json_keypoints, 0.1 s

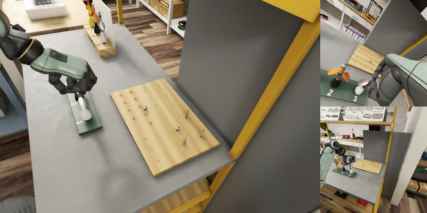R 530 -57 146, 2 -1 -100, 90 -44 2, 2, tips 22 40 128, 24 69 131, 8 54 76, -13 52 67. Base. Camera 408 -553 570, 48 51 -72, 77 -64 6
{"arm": {"points": [527.2, -55.8, 265.5, 519.9, -52.0, 145.3, 539.5, -61.7, 145.8], "thumb": [22.0, 40.4, 128.4], "index": [24.5, 68.9, 130.7], "middle": [7.9, 53.9, 75.9], "ring": [-13.4, 52.2, 67.1]}, "base": [0.0, 0.0, 0.000]}

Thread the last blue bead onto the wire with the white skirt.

{"arm": {"points": [527.0, -55.8, 264.4, 518.9, -51.6, 144.1, 540.1, -62.1, 144.7], "thumb": [22.0, 38.6, 128.4], "index": [23.9, 70.9, 130.7], "middle": [7.9, 53.1, 76.6], "ring": [-13.3, 52.3, 67.1]}, "base": [0.1, 0.0, -0.001]}
